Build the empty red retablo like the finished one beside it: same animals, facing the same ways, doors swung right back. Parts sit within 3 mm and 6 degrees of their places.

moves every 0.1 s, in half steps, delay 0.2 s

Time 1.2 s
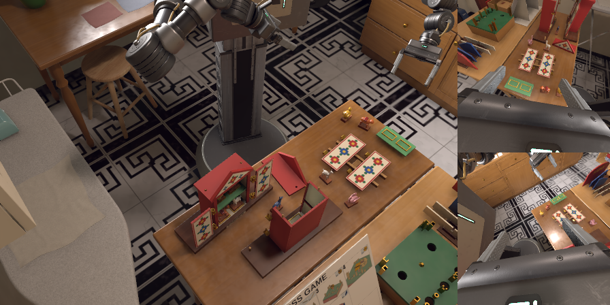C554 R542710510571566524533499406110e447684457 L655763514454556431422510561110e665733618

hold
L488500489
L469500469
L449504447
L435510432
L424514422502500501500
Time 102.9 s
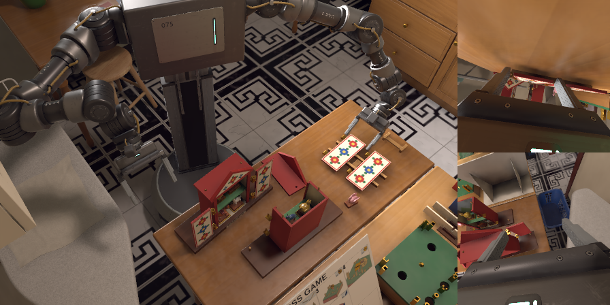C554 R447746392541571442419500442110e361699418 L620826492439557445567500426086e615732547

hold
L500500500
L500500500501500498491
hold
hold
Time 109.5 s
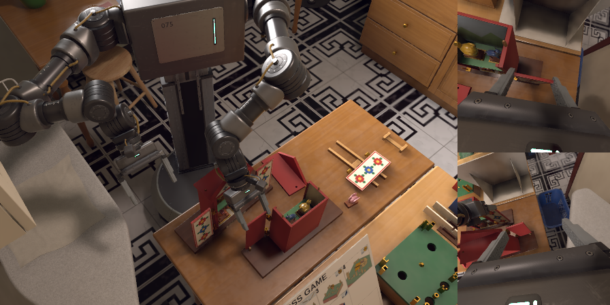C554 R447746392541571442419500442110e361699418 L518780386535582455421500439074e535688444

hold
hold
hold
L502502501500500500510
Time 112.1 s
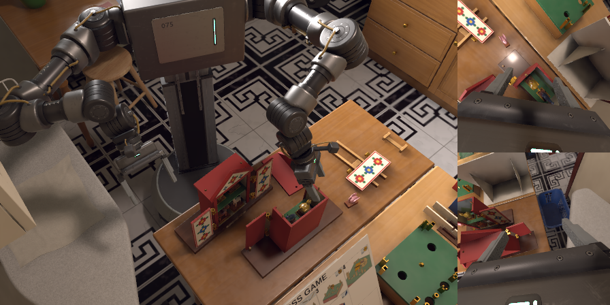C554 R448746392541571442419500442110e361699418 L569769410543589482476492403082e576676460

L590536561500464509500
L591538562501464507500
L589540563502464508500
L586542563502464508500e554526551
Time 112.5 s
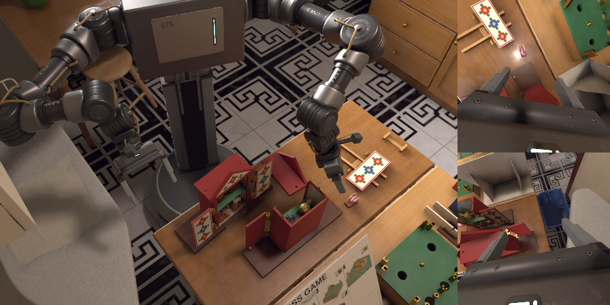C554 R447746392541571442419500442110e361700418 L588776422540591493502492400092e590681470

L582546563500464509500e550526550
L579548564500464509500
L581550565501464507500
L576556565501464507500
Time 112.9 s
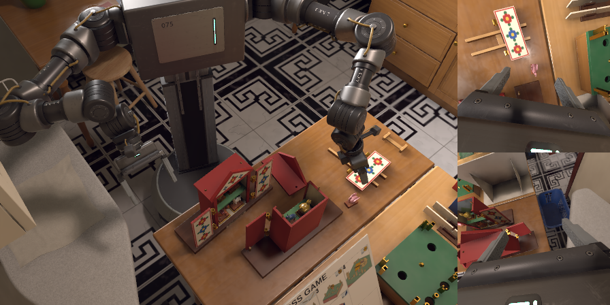C554 R447746392541571442419500442110e361699418 L605785435535594504528494404092e601687480

L569560565500464509500
L560566565500464509500e531556547
L548570563501466507500
L530568553501472507500
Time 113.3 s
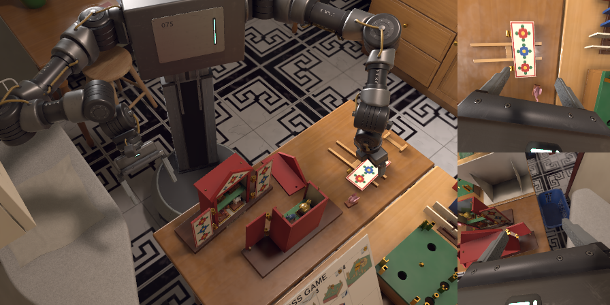C554 R448746392541571442419500442110e361699418 L620797449527596512552496415092e608697490

L514556537500478504500
L503532520501488503500
hold
hold
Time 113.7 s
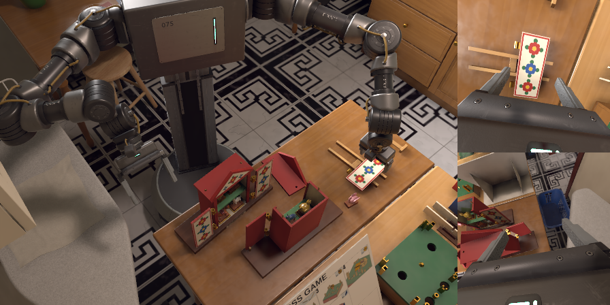C554 R448746392541571442419500442110e361699418 L626810458520597517567499426092e610705494

hold
hold
Le503512511
Le505526519
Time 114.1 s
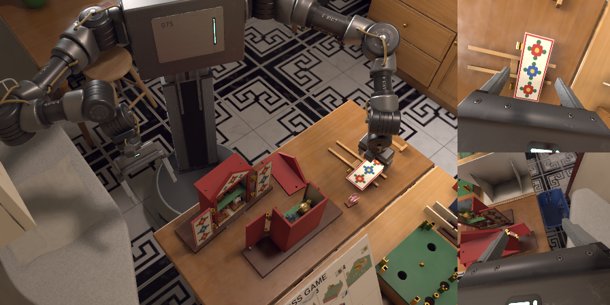C554 R447746392541571442419500442110e361699418 L626810459519597517567500426092e610705494

Le505528519
Le504530518
Le503532515
Le502532517
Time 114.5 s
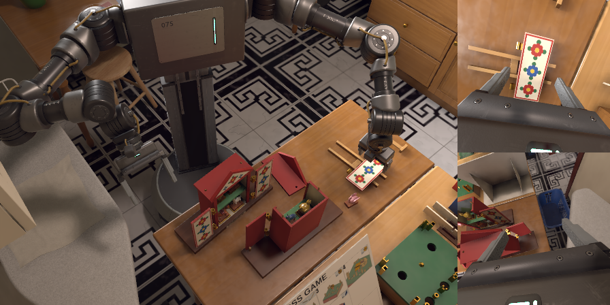C554 R447746392541571442419500442110e361700418 L626810459519597517567500426092e611710497

Le500532516
Le498532515
Le498532512
Le497528510
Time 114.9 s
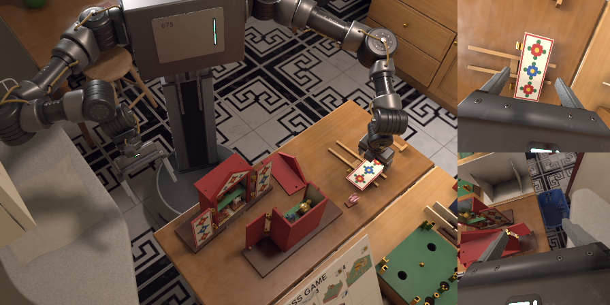C554 R448746392541571442419500442110e361699418 L626810459519597517567500426092e611717500

hold
hold
hold
L501520503
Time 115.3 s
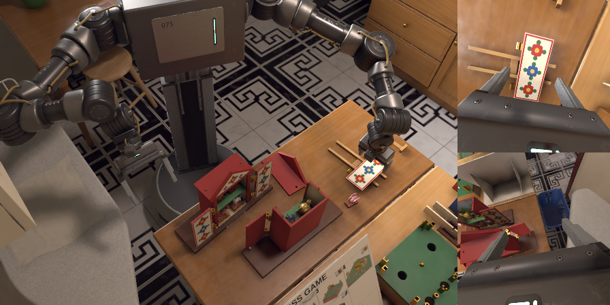C554 R448746392541571442419500442110e361699418 L626810459519597517567500426092e611720501

L503540504e494508490
L504554505e491512491
L505554503e491512488
L503548504e490516490
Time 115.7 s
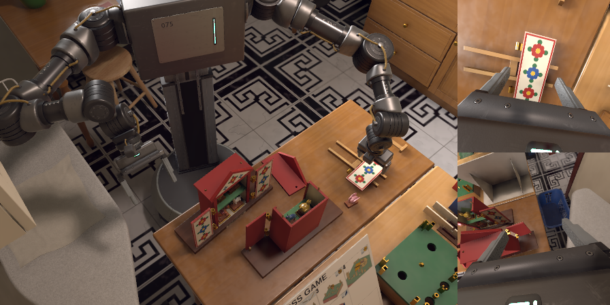C554 R447746392541571442419500442110e361700418 L626817459519597518567500426092e610722500

L503538504e491516495
L501526503e493514496
L501518503e496508495
L502510501e498504499
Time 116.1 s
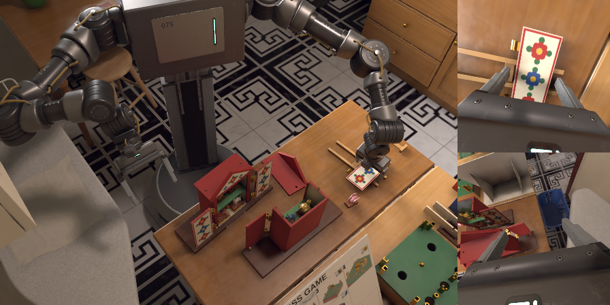C554 R447746392541571442419500442110e361699418 L627825460519597518567500426092e608725498

hold
L500500500
L499498502500498500475
hold
L500500500
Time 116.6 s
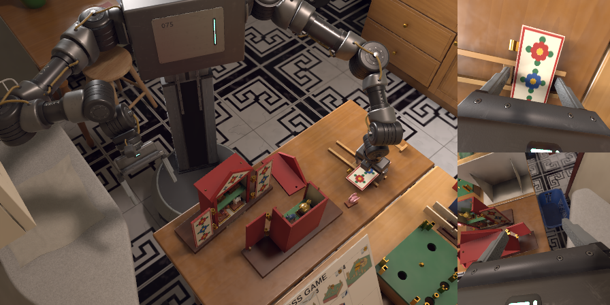C554 R447746392541571442419500442110e361700418 L627826460519597517567500426092e608726498

hold
hold
hold
L500500500500500500491
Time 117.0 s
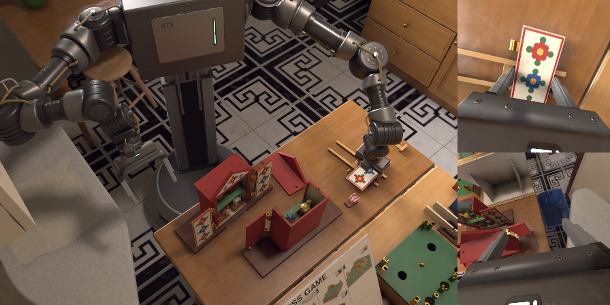C554 R447746392541571442419500442110e361700418 L627826460519597518568500427074e608726498

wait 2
L500478500
L500454500
L496432500497500501500
L489424499490500501500e530444533
L479418493467500507500e548436591
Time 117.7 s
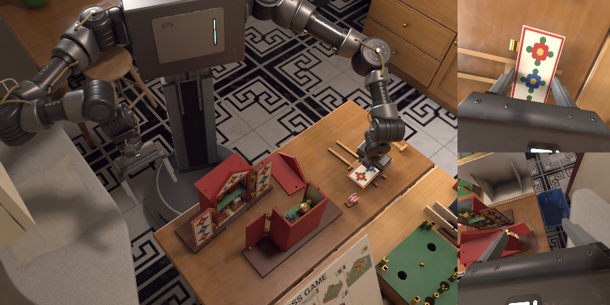C554 R448746392541571442419500442110e361700418 L627818460519597517568499427074e610722500

L465418485441498516500e555448649
L453422481424496522500
L444426478418494528500
L429430475416492532500
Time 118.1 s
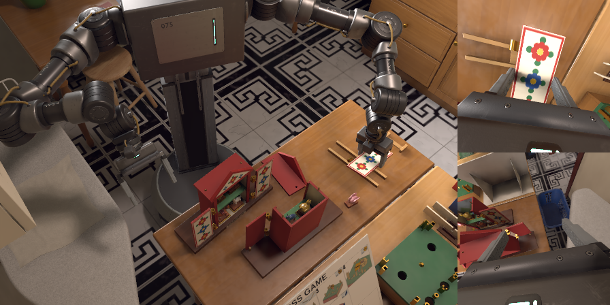C554 R448746392541571442419500442110e361700418 L619801457509597476571477433074e620711525

L418432471418492537500
L409438470421488539500
L403442469427484542500
L399452472433476543500
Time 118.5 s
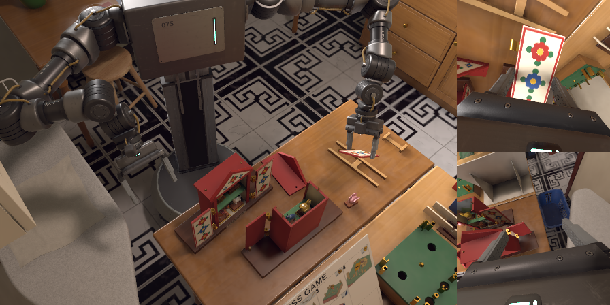C554 R447746392541571442419500442110e361700418 L604789452493575434581465452074e620705551

L396462473441468545500
L396478473451458544500
L400490470460450540500e474640424
L415506471471442532500e446680415
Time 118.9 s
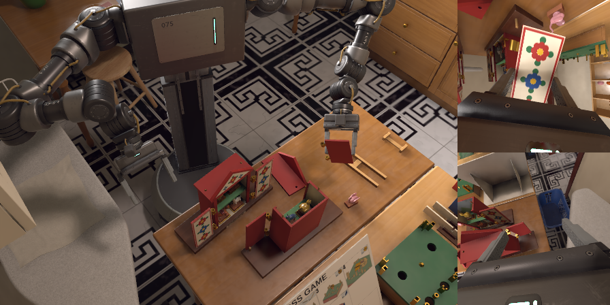C554 R448746392541571442419500442110e361699418 L583781446493539408596478483074e619715549

L432520474482438524500e406710425
L449530481489438519500e368718450
L464532487495444513500e344698480
L480532491499450506500e328668514
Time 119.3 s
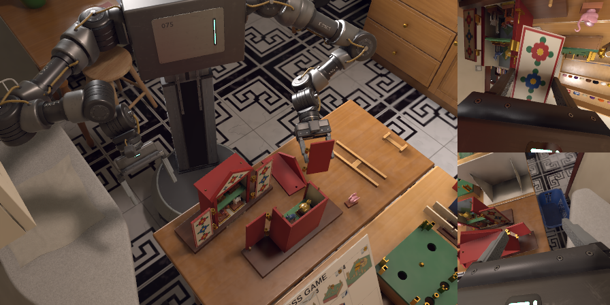C554 R448746392541571442419500442110e361700418 L569783440524526407597498525074e603753535

L488532493499454502500e313644525
L496538491500458500500e329606515
L503546486501464498500e365568496
L511540476501476498500e414536489
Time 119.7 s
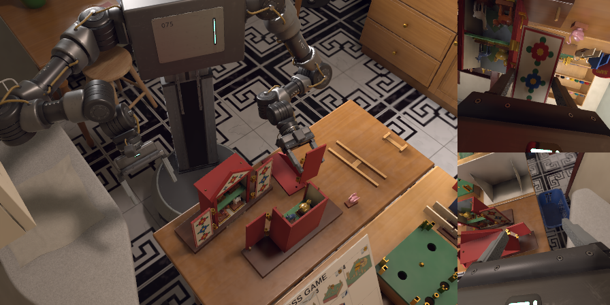C554 R447746392541571442419500442110e361700418 L566789438551526418585501553074e570782537

L516526470e456518492
L519512469e478510495
L518506471e485506498
L512504479e486504501
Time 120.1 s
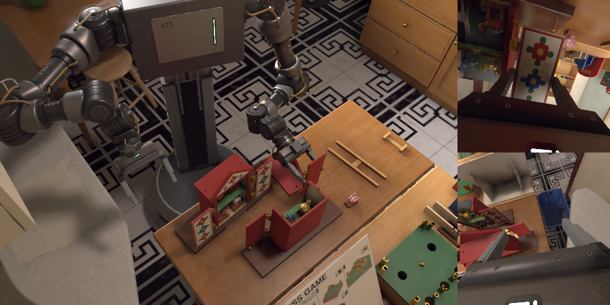C554 R447746392541571442419500442110e361700418 L569794432560525424578500562074e558787535

L507502488e487504502
L504502493e488504505
L504502493e486504504
L505500496e492502502
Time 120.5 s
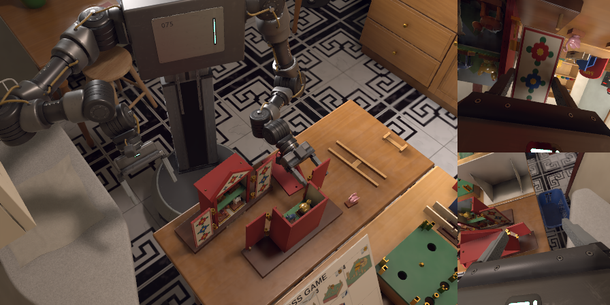C554 R447746392541571442419500442110e361700418 L570795428560526424579500562074e555788535

Le497502501
hold
hold
hold
L498500499
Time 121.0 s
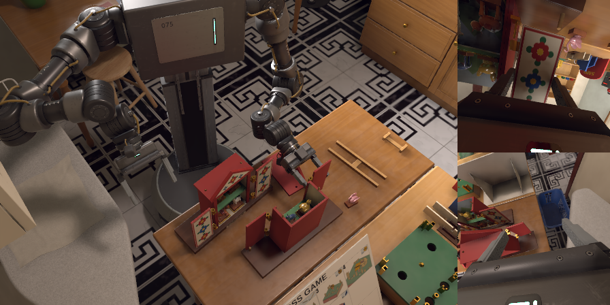C554 R447746392541571442419500442110e361700418 L571795428560526424579500562074e554788535

L499502497
L499504497
L501504498500502500500
L500504500
L500508500
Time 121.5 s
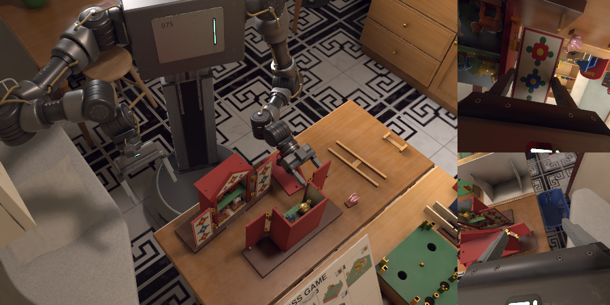C554 R447746392541571442419500442110e361699418 L571795427559526424579501562074e554788535

L500510500
L500510500
L500510500
L500512500
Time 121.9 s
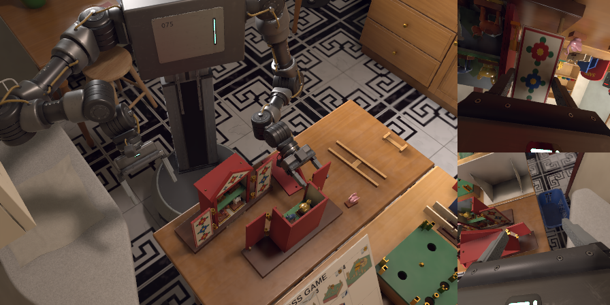C554 R447746392541571442419500442110e361699418 L571797427559526423579501561074e554788536

L499512502
L500516500
L501502498502500501500
hold
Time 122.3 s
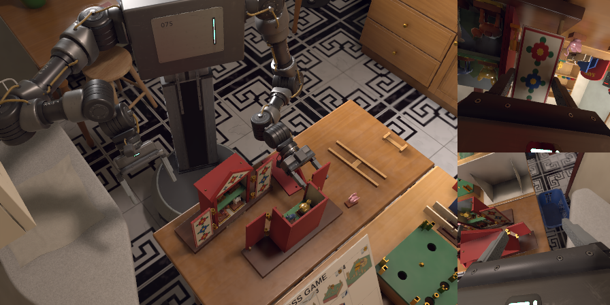C554 R447746392541571442419500442110e361699418 L571798427560524423579500561074e554788536

hold
hold
hold
hold
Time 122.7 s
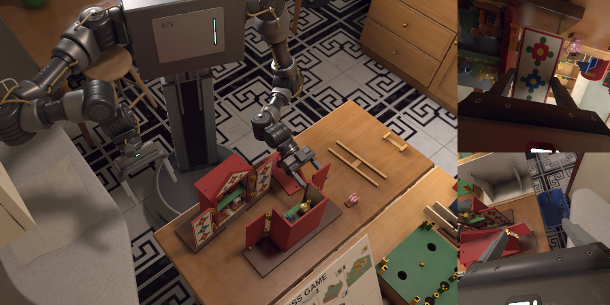C554 R447746392541571442419500442110e361700418 L571798427559525423579500561074e554788536

L500502500
hold
L501500498
L500502500
L498502499
L497502501
L499504502
L501504503
hold
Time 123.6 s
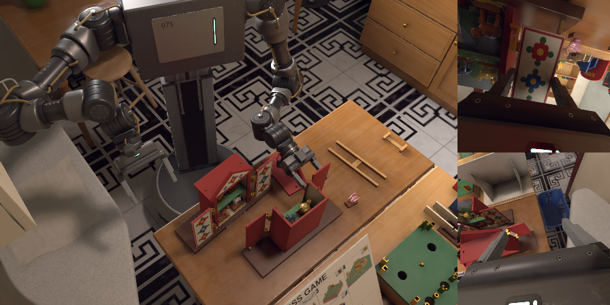C554 R447746392541571442419500442110e361699418 L571798427559525423579500561074e554788536

L502506501
L501508498
L501512498
L501514498
L501518498
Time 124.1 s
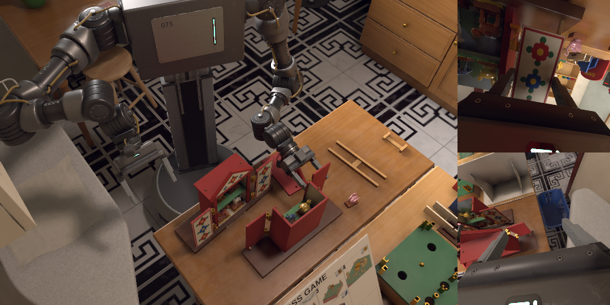C554 R447746392541571442419500442110e361699418 L571798427559524423579500561074e554788536

L501502498502500501500
hold
hold
hold
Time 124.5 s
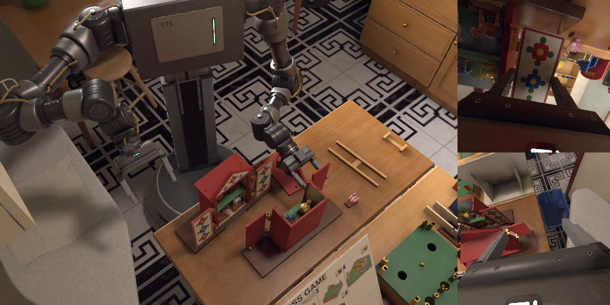C554 R447746392541571442419500442110e361700418 L571798427560524423579500562074e554788536

hold
hold
L500502500
L499504502
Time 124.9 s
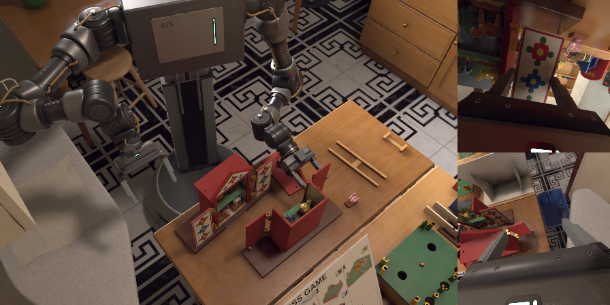C554 R447746392541571442419500442110e361699418 L571798427560524423579500561074e554788536

L500504504500500500500
L500506504
L500508504
L499512502
L499516502
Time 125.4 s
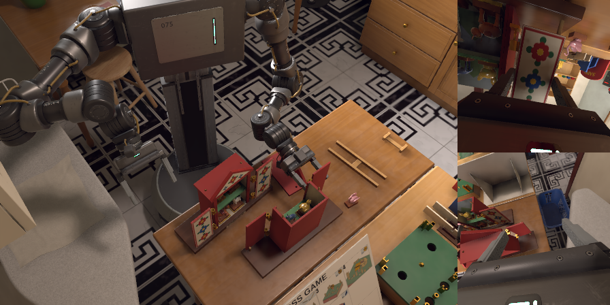C554 R447746392541571442419500442110e361699418 L571798427560523423579500561074e554788536

L500500500500500500500
L501500503502500501500
hold
hold
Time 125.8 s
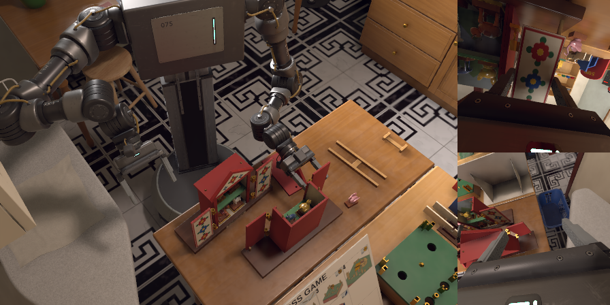C554 R447746392541571442419500442110e361700418 L571798427560523423579500562074e553788536

L500498500500500500500
hold
L500500500
L501502498
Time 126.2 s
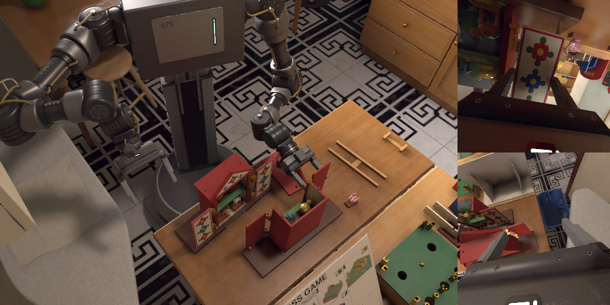C554 R447746392541571442419500442110e361699418 L571798428560524423579500562074e553788537

L502502496
L502502496
hold
L503506499
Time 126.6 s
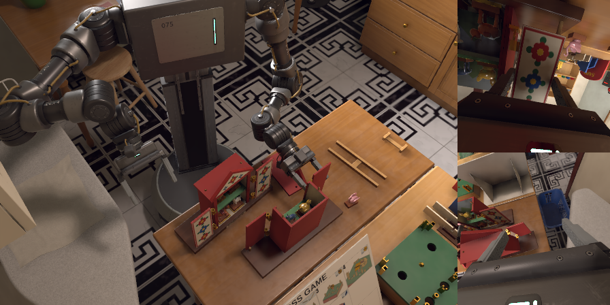C554 R447746392541571442419500442110e361699418 L571798427560524423579500562074e553788536

L503510499
L503510499
L503510499
L503510499
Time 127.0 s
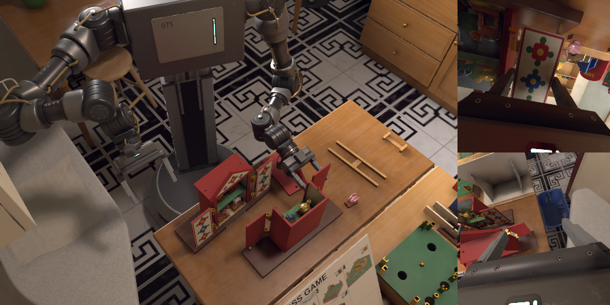C554 R447746392541571442419500442110e361699418 L571800427560524423579500561074e553788537

L501510498
L501510498
L501508498
L503506499
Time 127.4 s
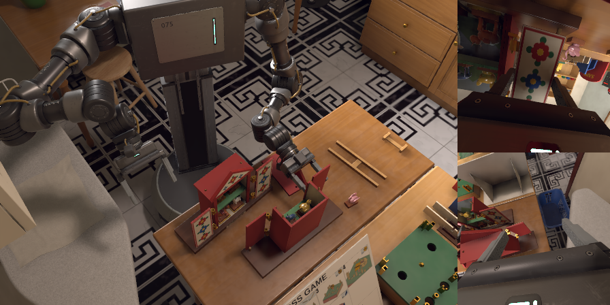C554 R447746392541571442419500442110e361699418 L571802427560524423579500562074e553788537

hold
hold
L501500498500500500510
L501500498500500500508
hold
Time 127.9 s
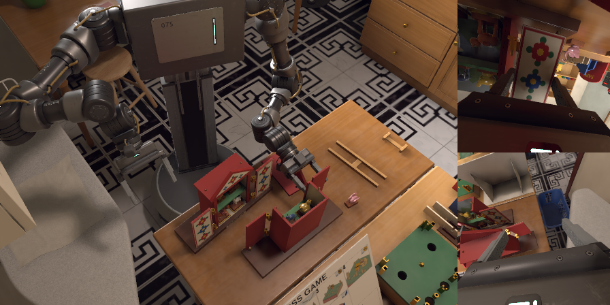C554 R447746392541571442419500442110e361699418 L571802427560524423579500561074e553788537

hold
L500500500
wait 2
L484494521
L468488542
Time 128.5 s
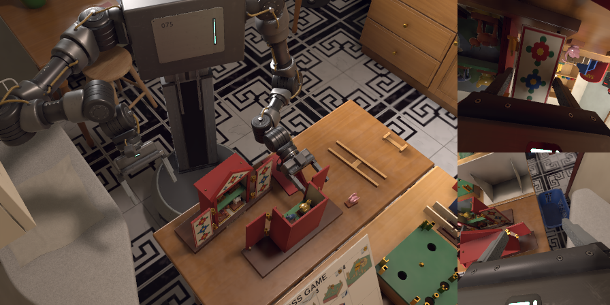C554 R447746392541571442419500442110e361699418 L571802427560524423579500562082e553788537

L455484557
L452482558501504498500e468504553
L458484548508524486500e505492569
L466488532518544471500e568472572
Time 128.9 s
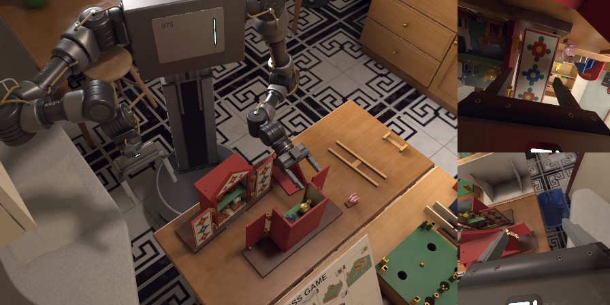C554 R447746392541571442419500442110e361699418 L565800435559524423579500561082e548789545

L475492520527560460500
L477494517531568456500
L476496519532572454500
L475496520532574454466
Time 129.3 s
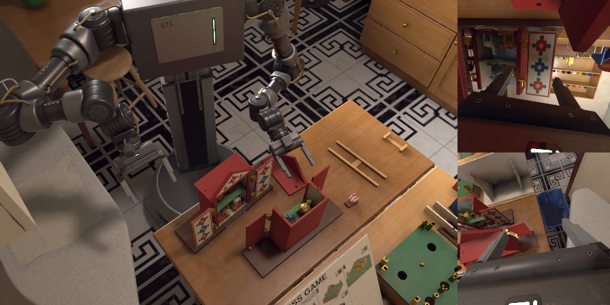C554 R447746392541571442419500442110e361700418 L558797442538525411592476532082e568781557

L477498521532574454500
L479498522532574454460
L483500527532572454460
L488500530532572454473
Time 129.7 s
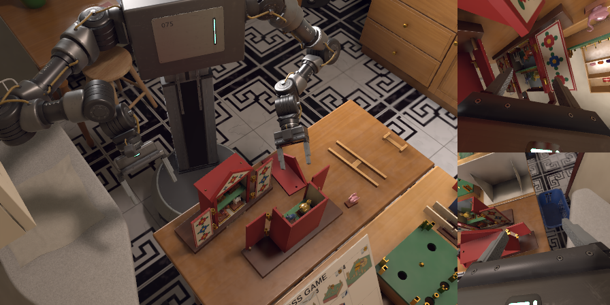C554 R447746392541571442419500442110e361700418 L552797446501540408581445477074e597758556

L492500532532572454500
L495502534535572453500
L503504536535572453500
L510506535535574453500
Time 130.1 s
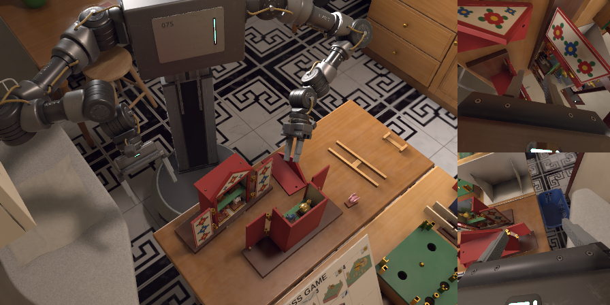C554 R447746392541571442419500442110e361699418 L549796452475562426538435434040e613736547

L517514532535572453500
L521518528533572452500
L522522521534572450500e484500372
L518524517533570452500e477490359
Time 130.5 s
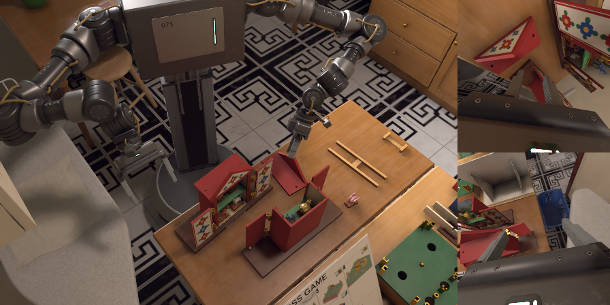C554 R447746392541571442419500442110e361699418 L551798459470585457479450416040e615731530

L515524510531566456500e470474356
L515522506529560459500e465466364
L514514503524548465500e464464384
L512510502516534475500e468472416
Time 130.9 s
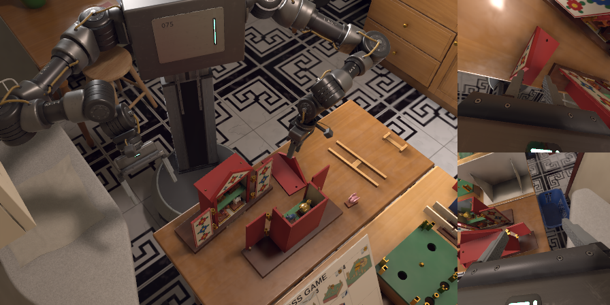C554 R447746392541571442419500442110e361699418 L554804463486598489430482431040e610727504

L506504501508520486500e479482452
hold
L502500501501500498500
hold
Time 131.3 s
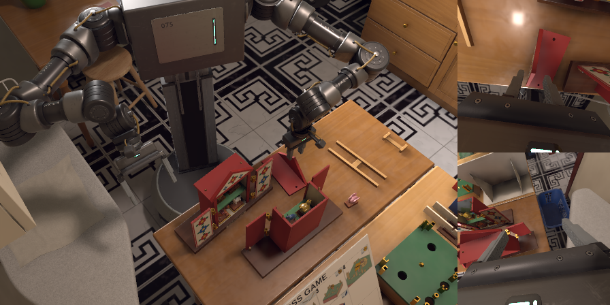C554 R447746392541571442419500442110e361699418 L556805463500600500415500447040e606723492

hold
L498524499e497502496
L497550501e495502493
L501562503e494508494
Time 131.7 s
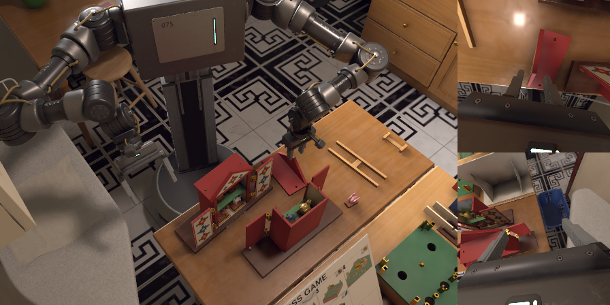C554 R447746392541571442419500442110e361700418 L556807463500600500415500447040e605723492

L502558501e494516499
L502546501
L500528500
L500512500
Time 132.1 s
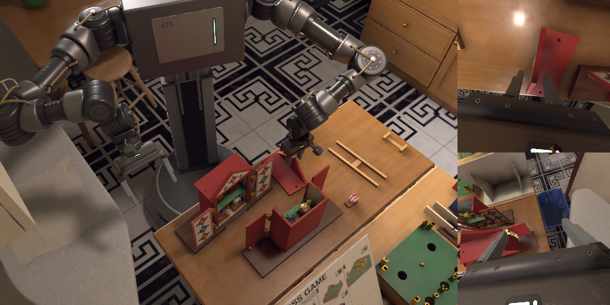C554 R447746392541571442419500442110e361700418 L556818464500600501415500447040e604726491

hold
L500500500
L500500500500500500460
hold
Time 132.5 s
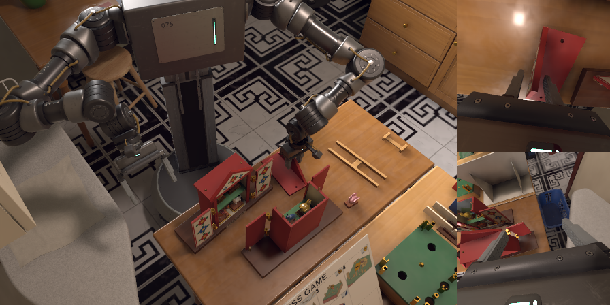C554 R447746392541571442419500442110e361699418 L556820464500600500415500447040e604727492

hold
hold
hold
hold
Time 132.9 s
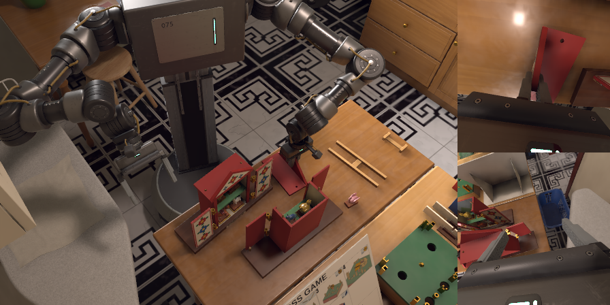C554 R447746392541571442419500442110e361699418 L556820464500600500415500447010e604727492

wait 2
L500476500
L502452501e509460491
L507430504e516434491
L515420510e518412492
